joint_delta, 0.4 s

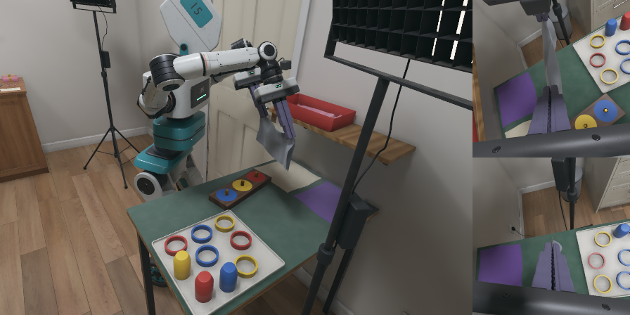R joints 136 40 -116 85 -87 86 93, 592 -320 394, 48 -26 -84, -76 -61 -24, 2. L joints 117 -3 -78 82 84 -81 33, 474 -171 396, 52 -34 -78, -76 -60 -24, 2. Torso joints 336. Base. Camera 637 -1118 723, -23 85 -48, 95 30 8

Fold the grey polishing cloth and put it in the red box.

R562518524504520557520499 L559479544448538451434499 B500500500
